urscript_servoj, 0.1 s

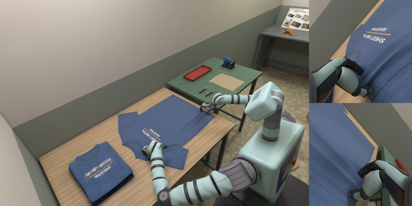R joints 52 64 -44 96 66 -70 64, 598 -304 13, 0 0 -100, 100 0 0, 47, tips 13 9 104, 18 68 105, 4 69 105. L joints 46 60 -35 97 65 -75 62, 592 306 13, 1 0 -100, -100 0 -1, 42, tips 13 -12 105, 18 -66 106, 4 -66 105. Torso joints 189. Base. Camera -50 726 1027, 62 -49 -61, -66 -75 -7
servoj([0.9012, 1.1113, -0.7753, 1.6689, 1.1573, -1.2147, 1.1204]) # right
rq_move(107) # right
set_thumb([0.013, 0.009, 0.104]) # right
set_index([0.018, 0.068, 0.105]) # right
set_middle([0.004, 0.069, 0.105]) # right
servoj([0.7948, 1.0465, -0.6082, 1.6954, 1.1289, -1.3102, 1.0852]) # left
rq_move(123) # left
set_thumb([0.013, -0.012, 0.105]) # left
set_index([0.018, -0.066, 0.106]) # left
set_middle([0.004, -0.066, 0.105]) # left
set_torso([0.189])
set_base([0.000, 0.000, 0.0000])

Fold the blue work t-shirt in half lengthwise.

servoj([0.9050, 1.1062, -0.7784, 1.6594, 1.1622, -1.2168, 1.1155]) # right
rq_move(168) # right
set_thumb([0.013, 0.013, 0.104]) # right
set_index([0.018, 0.063, 0.105]) # right
set_middle([0.004, 0.065, 0.105]) # right
servoj([0.7941, 1.0434, -0.6110, 1.6897, 1.1278, -1.3087, 1.0820]) # left
rq_move(151) # left
set_thumb([0.013, -0.016, 0.105]) # left
set_index([0.018, -0.060, 0.106]) # left
set_middle([0.004, -0.061, 0.105]) # left
set_base([0.000, 0.000, 0.0006])
